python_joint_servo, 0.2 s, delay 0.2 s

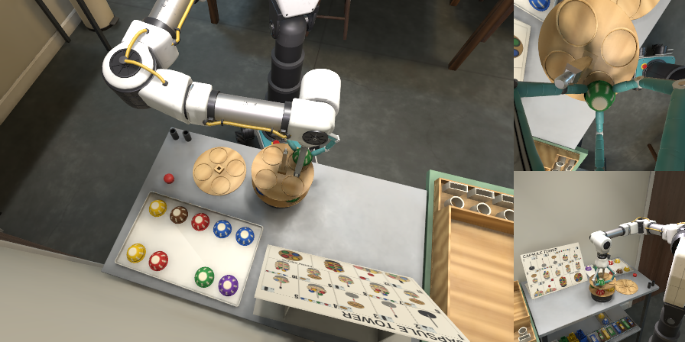R joints 76 44 -86 108 -102 87 98, 439 -112 136, 0 1 -100, -83 56 1, 49, tips 0 -29 169, 27 16 170, -27 16 170. Torso joints 420. Base. Camera 764 -328 879, -40 10 -91, 27 96 -1
arm.servo_j([1.323, 0.762, -1.507, 1.884, -1.781, 1.517, 1.718])
arm.gripper.move(0.049)
arm.move_thumb(0.000, -0.029, 0.169)
arm.move_index(0.027, 0.016, 0.170)
arm.move_middle(-0.027, 0.016, 0.170)
torso.move(0.420)
base.move(0.000, 0.000, 0.000)

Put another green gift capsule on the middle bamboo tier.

arm.servo_j([1.315, 0.772, -1.541, 1.874, -1.807, 1.480, 1.707])
arm.gripper.move(0.034)
arm.move_thumb(0.000, -0.023, 0.167)
arm.move_index(0.015, 0.011, 0.165)
arm.move_middle(-0.015, 0.012, 0.166)
torso.move(0.418)
